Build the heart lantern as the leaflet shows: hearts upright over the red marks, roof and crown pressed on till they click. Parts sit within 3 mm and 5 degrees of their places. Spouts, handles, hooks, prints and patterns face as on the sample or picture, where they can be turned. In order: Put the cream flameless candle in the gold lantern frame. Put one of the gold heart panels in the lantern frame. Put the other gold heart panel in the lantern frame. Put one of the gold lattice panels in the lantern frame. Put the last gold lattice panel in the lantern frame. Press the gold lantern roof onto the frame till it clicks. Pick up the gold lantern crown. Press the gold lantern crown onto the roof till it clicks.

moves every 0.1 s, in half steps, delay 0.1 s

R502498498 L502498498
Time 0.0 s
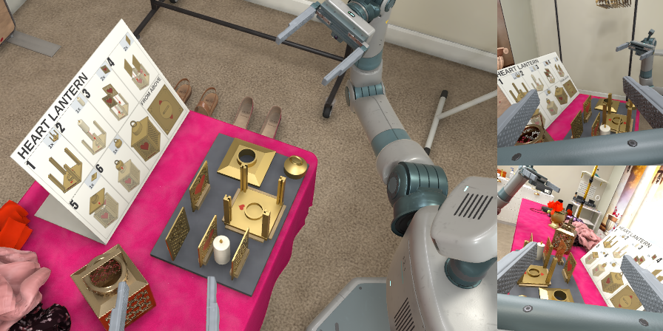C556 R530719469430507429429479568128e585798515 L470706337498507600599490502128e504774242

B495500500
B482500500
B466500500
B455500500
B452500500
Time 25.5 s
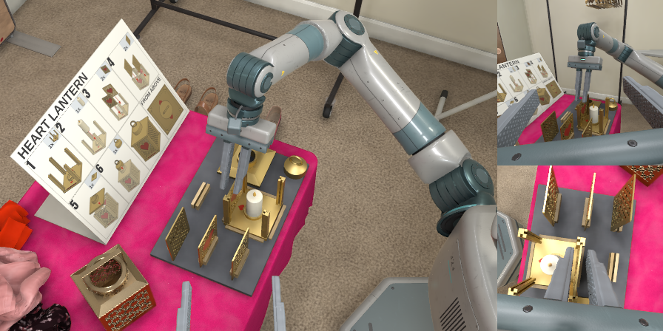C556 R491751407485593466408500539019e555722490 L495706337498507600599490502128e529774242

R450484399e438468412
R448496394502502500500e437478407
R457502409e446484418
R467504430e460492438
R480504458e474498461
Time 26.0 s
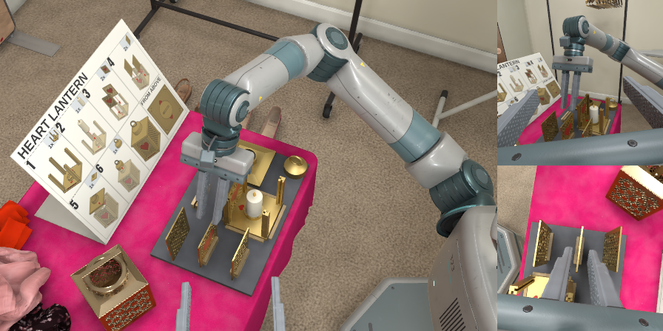C556 R481748386486593467408500540023e543714471 L494706336498507600599490502128e529774242

R490502479e486502481
hold
hold
hold
R502520502
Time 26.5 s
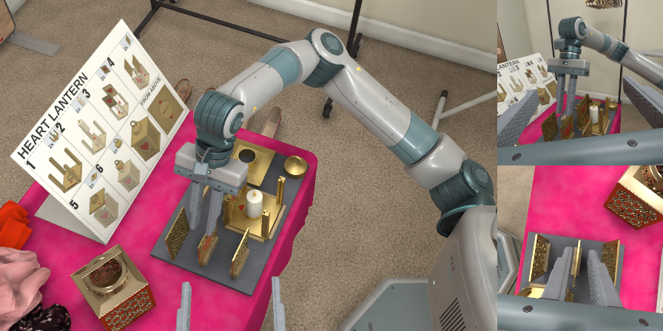C556 R478749382485593467408500540023e540714467 L494706336498507600599490502128e529774242

R502542502498498500500
R502564502
R502570500
R504562500
R502546500
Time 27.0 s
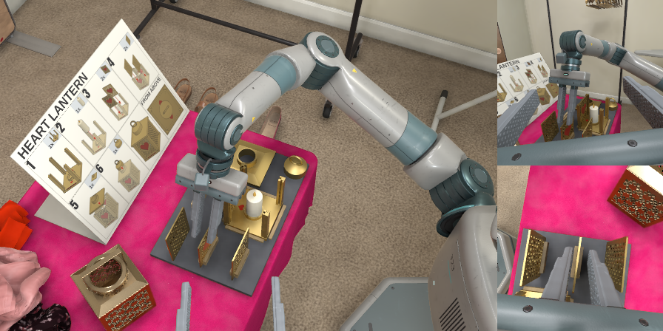C556 R478760382486593466408500539023e539719470 L494706336498507600599490502128e529774242

R502526500
hold
hold
hold
R502498500500500500476
hold
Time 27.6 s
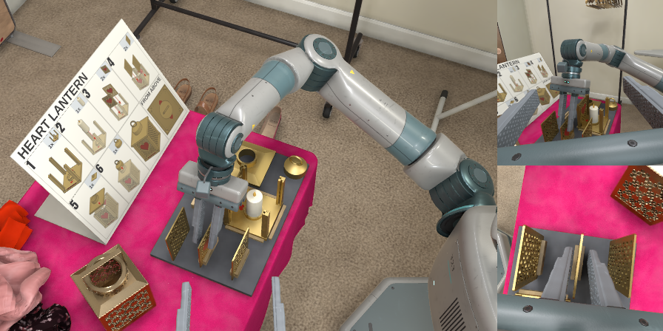C556 R479765382486593466408500539023e538722471 L494706336498507600599490502128e529774242

hold
hold
R502494500
R502478500
R502454500e503476486
R502432500
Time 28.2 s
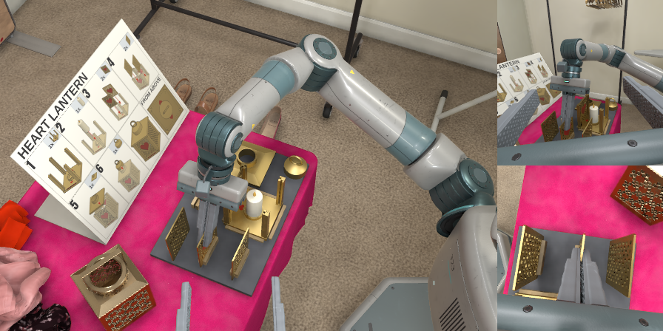C556 R478763382486593466408500539001e539721471 L494706336498507600599490502128e529774242

R502414500
R502396500
R504380500
R518376506
R534386517
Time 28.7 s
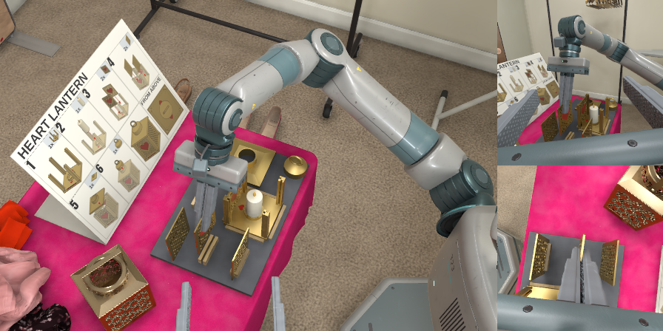C556 R479745382486593466408500539001e540713466 L494706336498507600599490502128e529774242

R567422535e540464524
R593458551e554482560
R613486561
R616496564
R615500561
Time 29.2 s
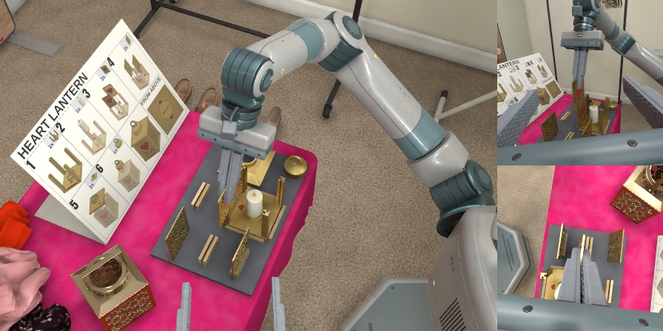C556 R495730391485593466408499539001e553707477 L495706336499507600599490502128e529774242

R607502555
R582512542
R556520528
R529518513e516510520
hold
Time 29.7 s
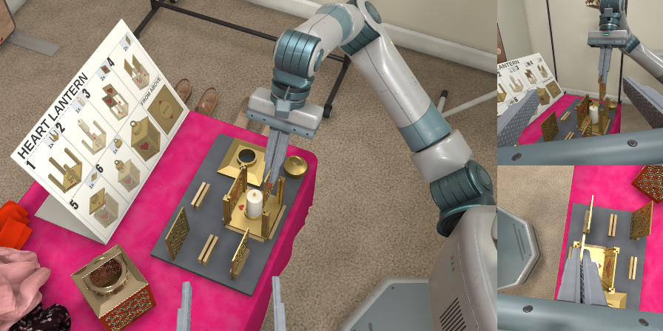C556 R513732401485593466408500539001e562710488 L495706337498507600599490502128e529774242

hold
hold
hold
R502508500
R502518500
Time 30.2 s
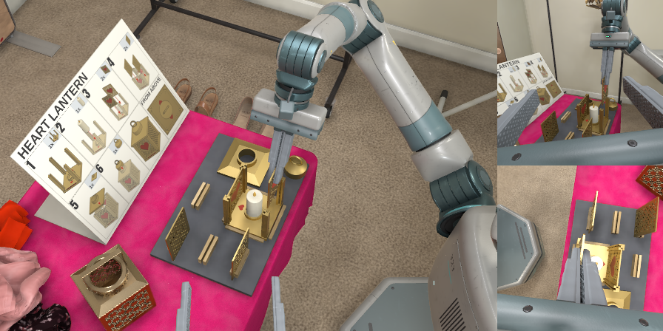C556 R514733401486593466408500539001e562710489 L494706337498507600599490502128e529774242

R502526500
R502530500
R502542500
R502558500
R502578500
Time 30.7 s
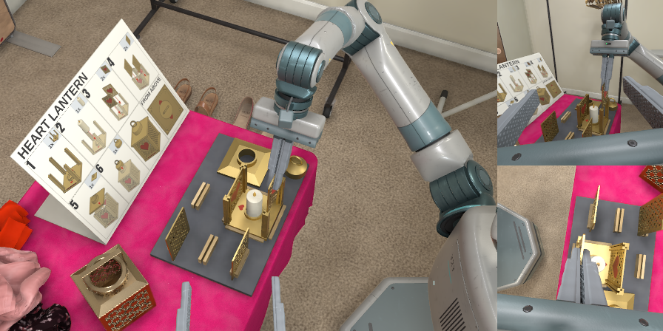C556 R514740401486593466408500539001e562713490 L494706336498507600599490502128e529774242

R502588500e498542524
R502588500e500538522
R502576500
R502558500
R502538500
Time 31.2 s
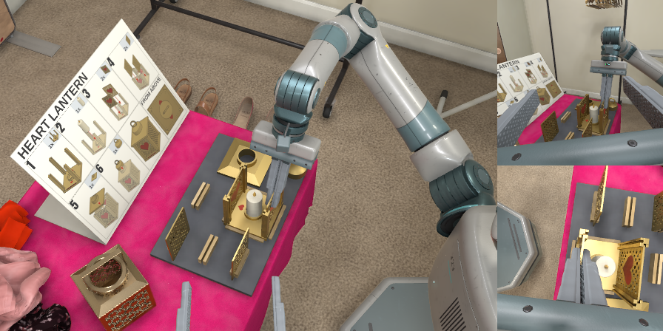C556 R514759401486593466408500539001e562722496 L494706337498507600599490502128e529774242

R502520500
hold
hold
hold
R502498498500500500518
hold
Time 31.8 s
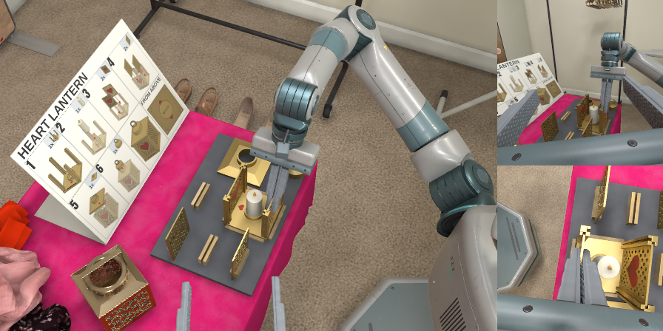C556 R514762401486593466408500539001e562724496 L494706336498507600599490502128e529774242

hold
hold
R502484500
R502460500
R498432498
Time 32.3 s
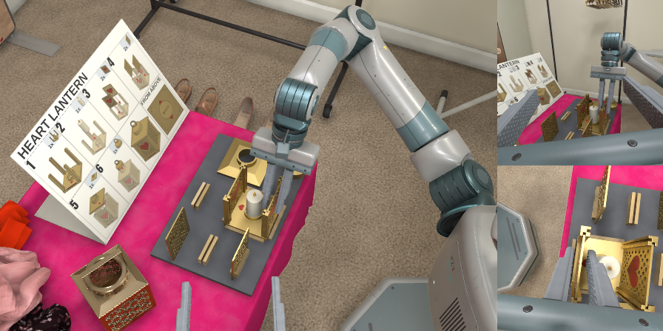C556 R514761401486593466408500539019e562723496 L494706337498507600599490502128e529774242

R492410495
R469416491500500500504e482458462
R436444480e464468452
R406476473e447482445
R391494467500498502500e438492438
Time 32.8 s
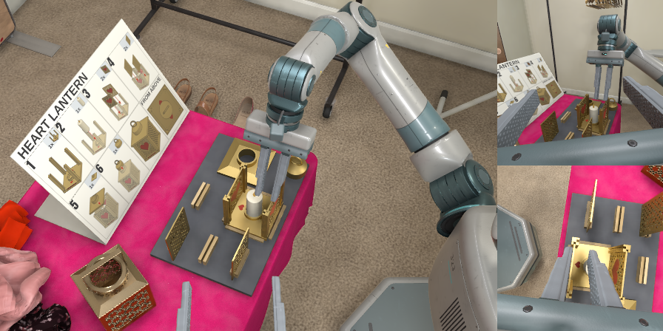C556 R509746400486593465408500539023e559716490 L495706337498507600599490502128e529774242

R387498467
R385498467
R385498467498500502500
R385500467
R389502467498500504500
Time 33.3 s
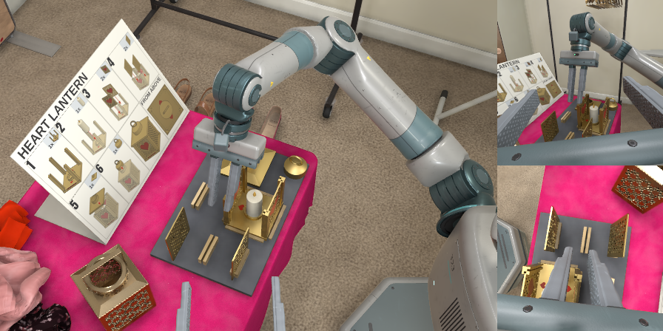C556 R482745392487593465407501538023e543715472 L494706336498507600599490502128e529774242

R396502470
R416508476e458504436
R443518484
R471520491500500502500
R488514497
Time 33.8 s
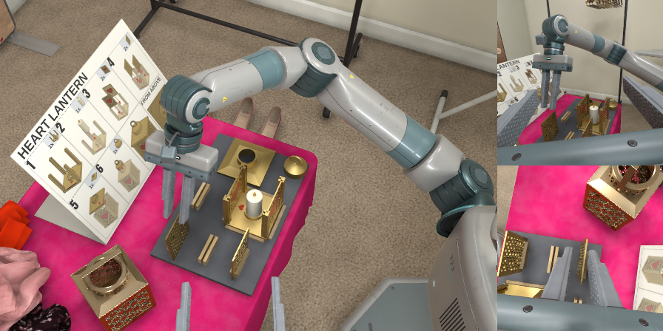C556 R464747387486592464407501538023e535716461 L494706336498507600599490502128e529774242

R498504500
hold
hold
hold
R498520504
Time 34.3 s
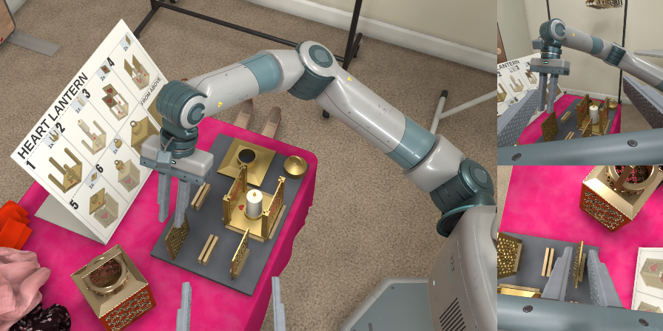C556 R462749386486592464407500537023e534717461 L494706336498507600599490502128e529774242

R495542506
R495564506
R498570504
R500560500
R502546500
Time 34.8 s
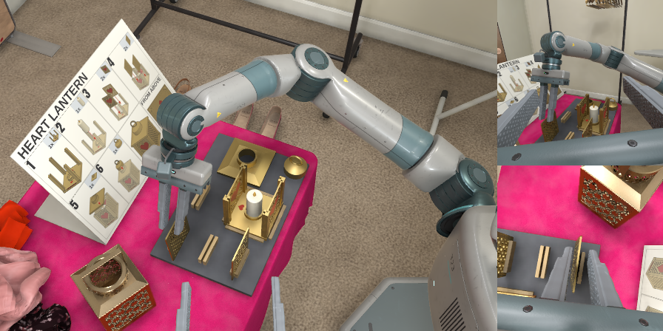C556 R461761387486592464407500537023e533723464 L494706336498507600599490502128e529774242

R502526500
hold
R502502500
hold
hold
R502478500
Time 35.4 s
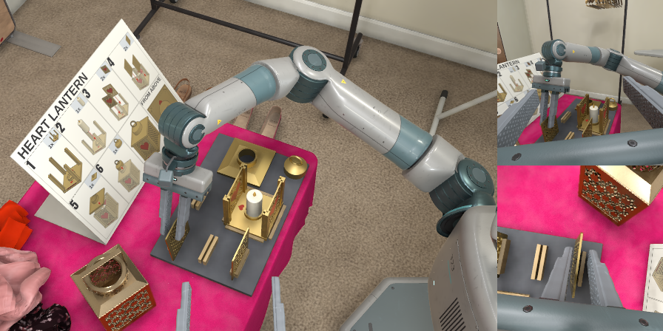C556 R461765387486592464407500537023e533725465 L494706336498507600599490502128e529774242

R502458500
R506444497498500502500
R513450493
R511488495
R508528497e499512508
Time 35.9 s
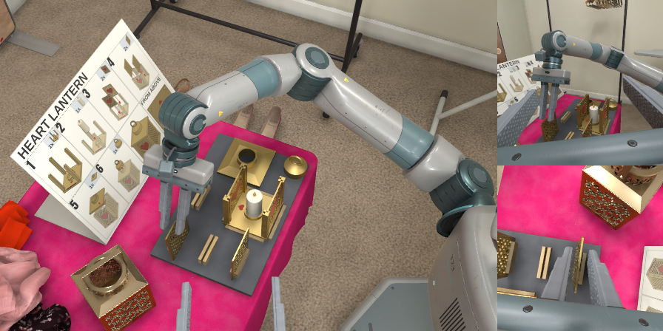C556 R462757386485592463407500537023e534722464 L494706336498507600599490502128e529774242

R504550500e495520510
R502544500
R502524500
hold
hold
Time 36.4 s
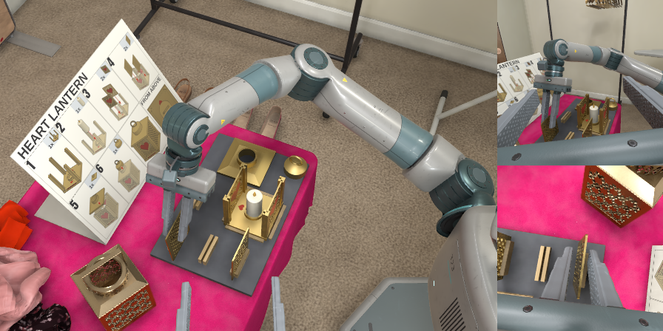C556 R463764386485592463407500537023e534724466 L494706336498507600599490502128e529774242

hold
hold
R502498500500500500476
hold
hold
hold
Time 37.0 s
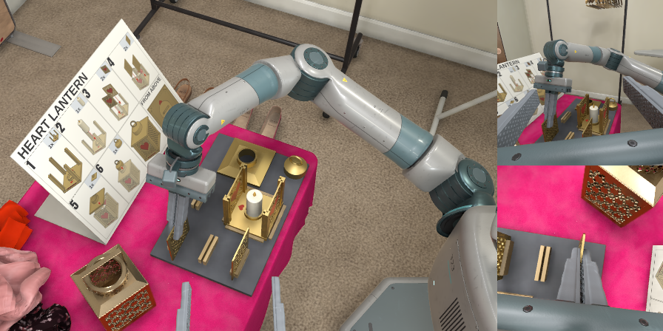C556 R463765386485592463407500538002e534725466 L494706336498507600599490502128e529774242

R502488500
R502468500
R500444500500504502500
R500426500502512502500
R500410500502522502500
R500392502500534500500
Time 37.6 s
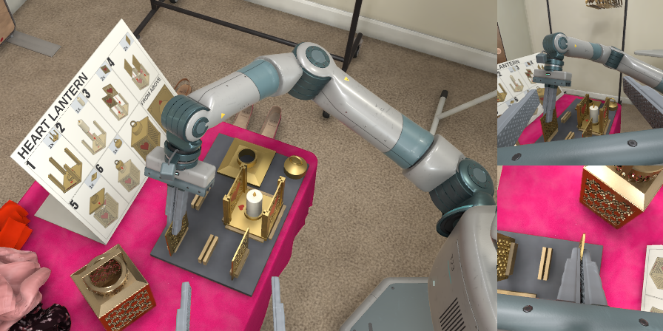C556 R463757386484592463408500540001e535721465 L494706336498507600599490502128e529774242

R500382504500540500500
R502382504500544500500e522426458
R510402505500544500500
R519432508500546502500
R531464513500546502500
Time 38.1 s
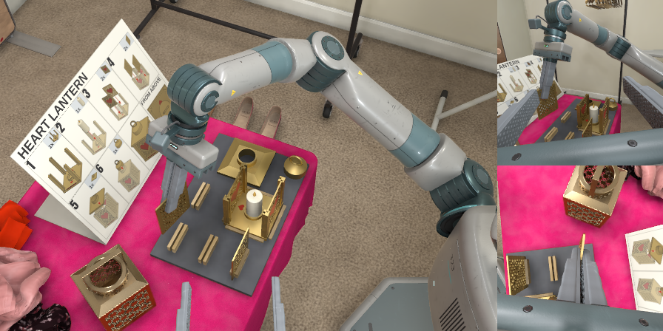C556 R463733387474592471426500567001e541705458 L494706336498507600599490502128e529774242

R539484516500546500500
R543494516500544500500
R545498516500544500500
R547498517500544500500
R547498517500544500500
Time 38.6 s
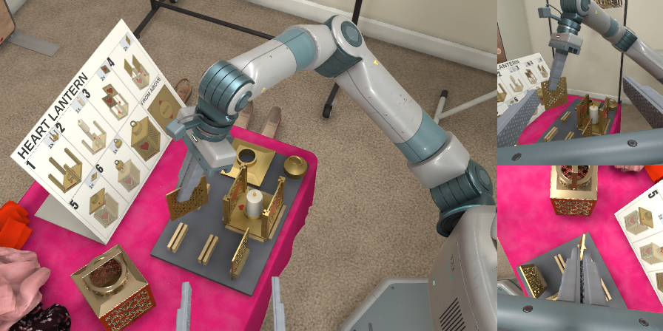C556 R471730390464592481453499588001e548699463 L494706336498507600599490502128e529774242

R547498517500544498500
R547498517500544498500e532470503
R547498517500546500500
R547498517500546500500
R547498517500546500500
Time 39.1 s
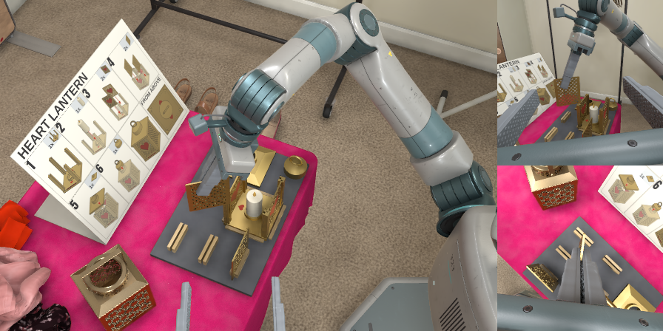C556 R480730393461592493481500598001e554693464 L494706336498507600599490502128e529774242

R549498517500544500500
R549498517500544500500
R549498517500544500500
R547498517500544498500
R547498517500542498500
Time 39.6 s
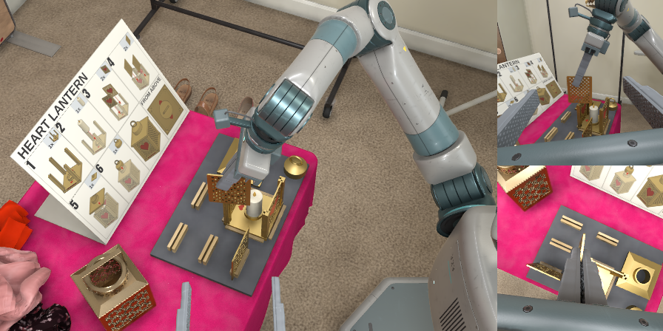C556 R490730397460591506515500599001e561687463 L494706336498507600599490502128e529774242

R539504514500536500500
R529514509500526500500
R518518506500514500500
R510512503
Re500498498
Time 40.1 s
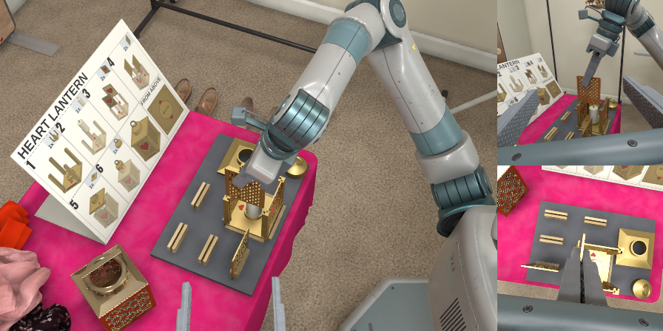C556 R497732399463592516539500592001e564684462 L494706336498507600599490502128e529774242

hold
R502498500
hold
R502500500
R502508500500502500500
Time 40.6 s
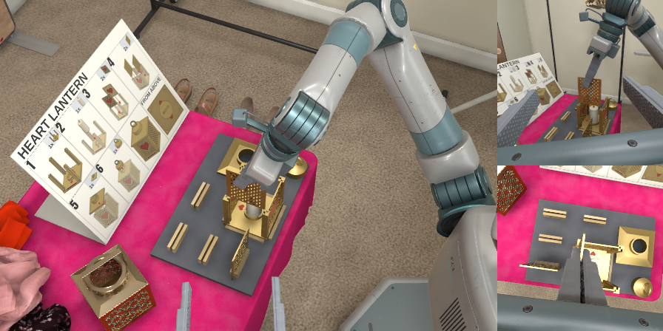C556 R497733400463592516539500592001e564683462 L494706336498507600599490502128e529774242

R502516500
R502524500
R502530500
R502544500
R502558500
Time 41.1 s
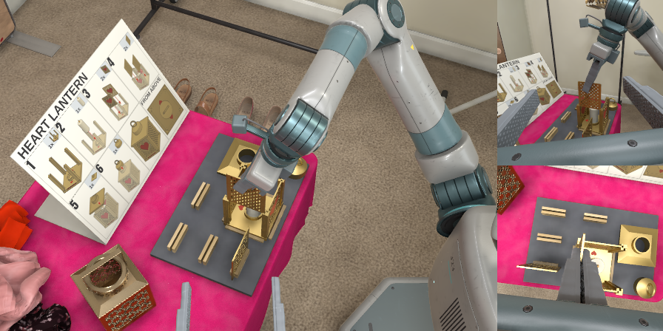C556 R497737399463592516540500592001e563685463 L494706336498507600599490502128e529774242

R502578500
R502590500e477528512
R502588500e477526510
R504576500e479524508
R504556500e481520506
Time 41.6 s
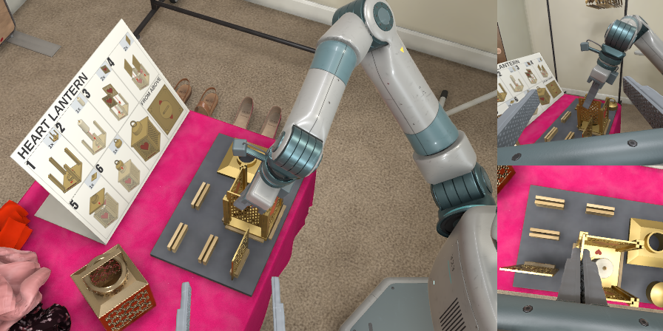C556 R497755400463592516540500592001e560689465 L494706336498507600599490502128e529774242

R502538500e486514503
R502520500
R502508500
hold
hold
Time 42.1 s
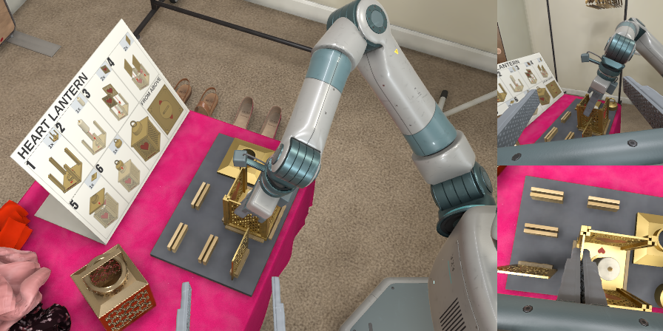C556 R497762400463592516540500592001e557692466 L494706336498507600599490502128e529774242

R502500500500500500518
hold
hold
hold
R502492500
R502468500
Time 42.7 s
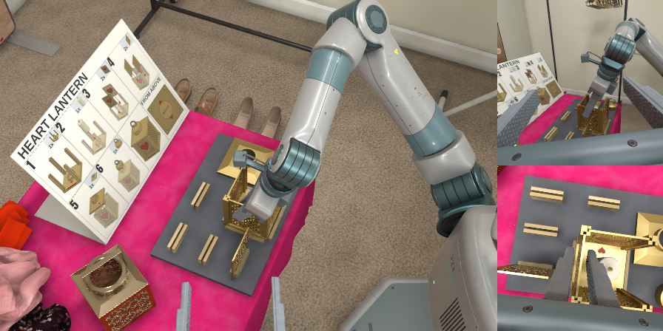C556 R497762399463592516540500592019e557692466 L494706336498507600599490502128e529774242

R500440500500498500500
R501424494500488500500
R499428488500476500504
R498450482498466500500
R498474478498458498500
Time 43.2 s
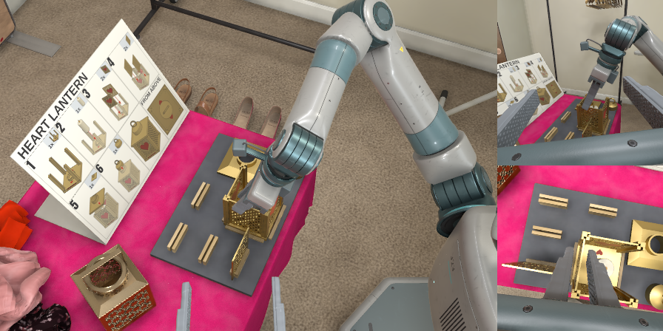C556 R497751398463592514534500594023e560690466 L495706336498507600599490502128e529774242

R496492476500454498500e492518515
R496498476500452498500
R499498474500452498500
R499498474498454498500
R501500474500454500500
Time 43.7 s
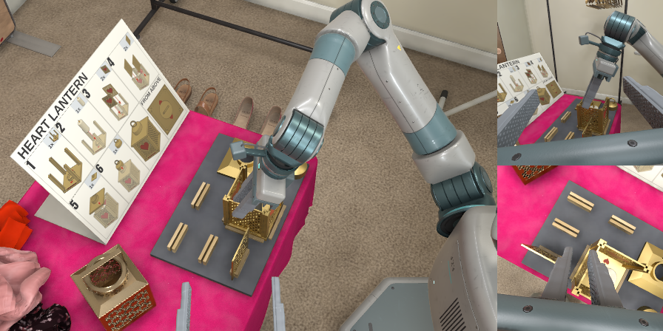C556 R496748393462593499497500600023e558694470 L494706336498507600599490502128e529774242

R501500474500454500500
R501498474500452498500
R501498474500452498500
R501498474500452498500
R501500474500454498500e480522502
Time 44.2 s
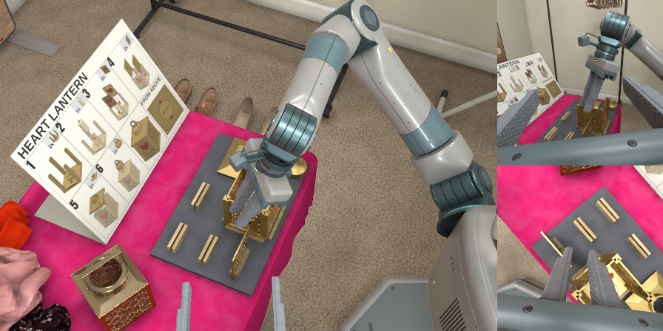C556 R496748387466593487462500593023e554700472 L494706336498507600599490502128e529774242

R500498476500454498500
R500498476500454498500
R500498476500454500500
R502500476500454500500
R502498476500452500500
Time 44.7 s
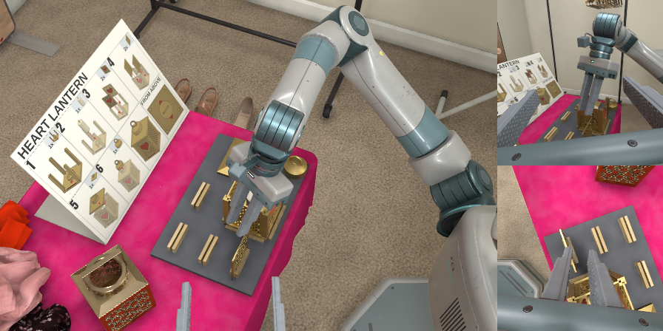C556 R496748382473594477435500576023e551704472 L494706336498507600599490502128e529774242

R502498476500452498500
R502498476500454498500
R504500478502458500500
R504504482502466500500
R503506488500476500500
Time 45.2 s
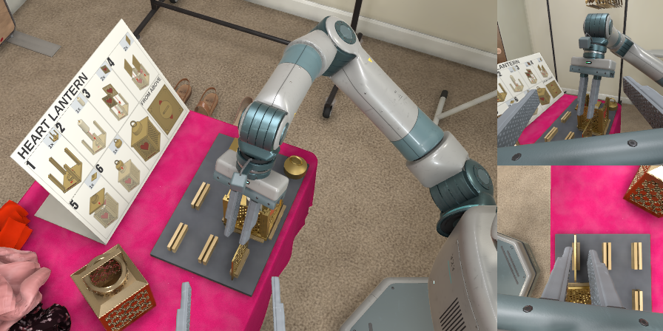C556 R496748376484594470412500547023e544709469 L494706336498507600599490502128e529774242

R503504494500486500500
R502502498
hold
hold
R502520500e498506502
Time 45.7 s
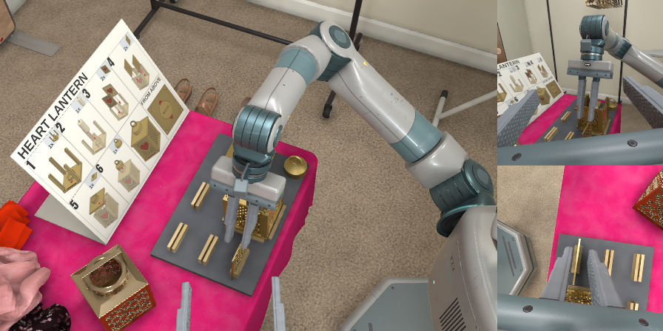C556 R496749375486594469408500539023e543711468 L494706336498507600599490502128e529774242

R502542500e497514508
R502562502
R502568502
R502560500
R502548500
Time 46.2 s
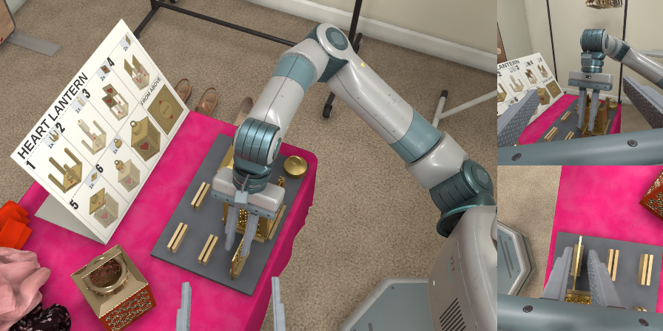C556 R496760375486594469408500539023e542714470 L494706336498507600599490502128e529774242

R502528500
R502512500
hold
hold
R502498500500500500476
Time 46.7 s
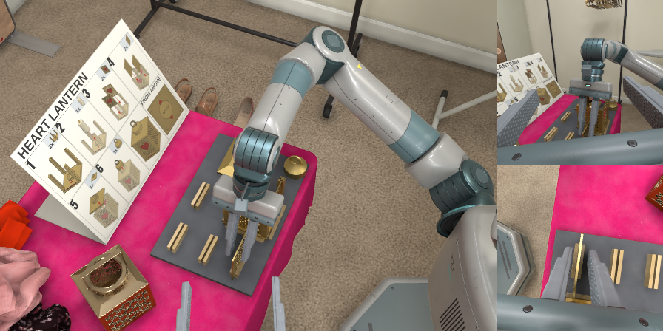C556 R496765375486594469408500539023e541717472 L494706336498507600599490502128e529774242

hold
hold
hold
R502494500
R502478500
R502458500500502500500
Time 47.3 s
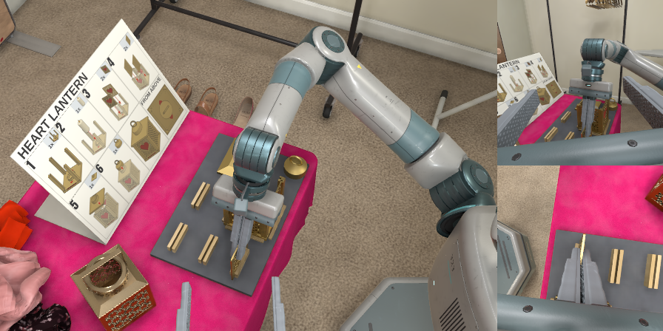C556 R496764375487594469408500539001e541717472 L494706336498507600599490502128e529774242

R502436500500508500500
R500422500500516500500
R498402502500528500500e521442474
R498388502500536500500e527430469
R499382506500542502500
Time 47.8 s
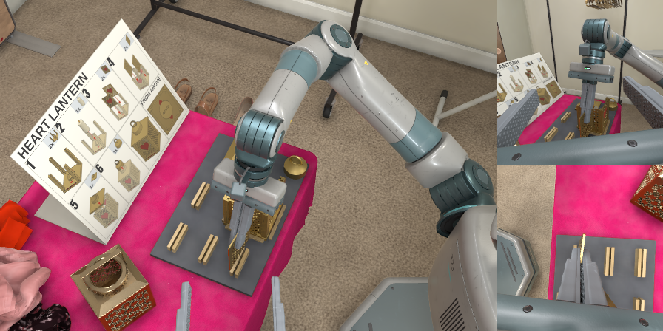C556 R495747375483594471415501552001e545707468 L494706336498507600599490502128e529774242

R501388510502544502500
R504416522500546500500
R507446535500546500500
R511474547500544500500
R513490554500544500500
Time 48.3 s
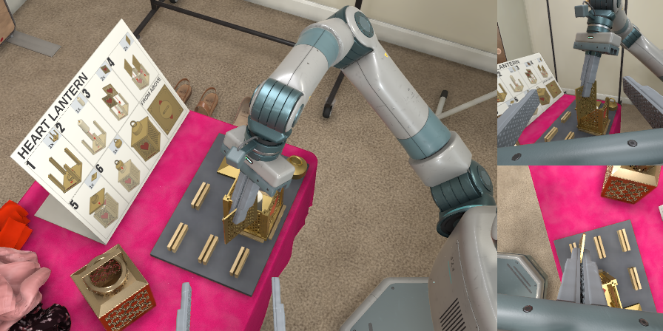C556 R496730379475594478434500575001e551697464 L494706336498507600599490502128e529774242

R515496556500544500500
R517498556500544500500e536484524
R517498556502544500500
R517498556502544500500
R516498558502544500500
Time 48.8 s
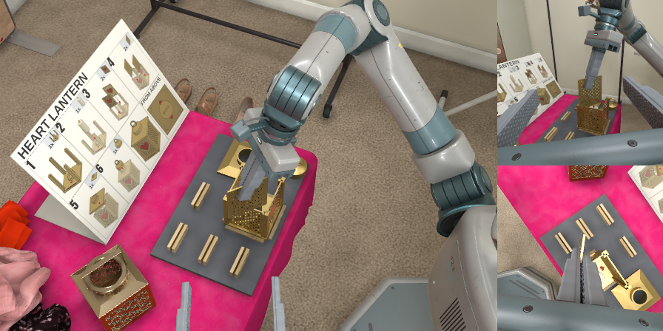C556 R499730391468594487463500593001e559693470 L494706336498507600599490502128e529774242

R516498558500546500500
R516498558500546500500
R518498558500544500500
R518498558500544500500
R519498556500544500500e529490511
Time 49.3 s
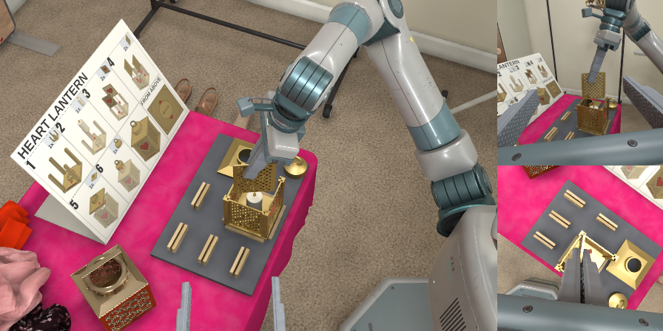C556 R502730405466594499499500600001e568691475 L494706336498507600599490502128e529774242

R519498556502544500500e529488509
R519498556502544500500
R517498554500542500500
R517500550500540500500
R512510537500530500500
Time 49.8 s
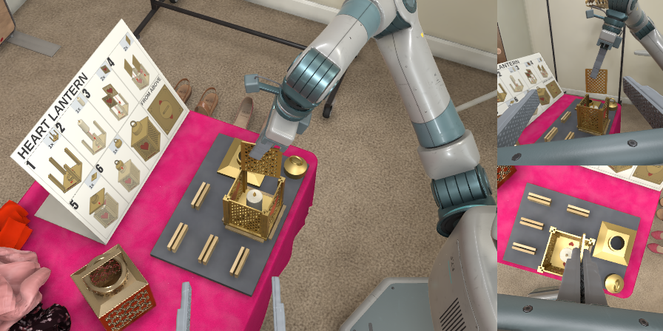C556 R506730417467594510531500595001e574689478 L494706336498507600599490502128e529774242

R510518525502520500500
R507518513
hold
hold
hold
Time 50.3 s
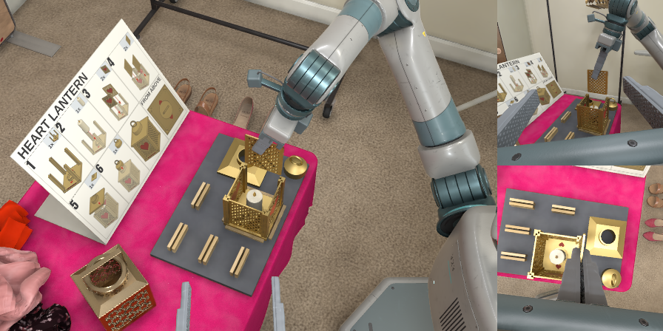C556 R507733421469594514539500592001e575690480 L494706336498507600599490502128e529774242

R500506500498500500500
R500516500
R502524500
R502530500
R502542498
R502558500e491518511
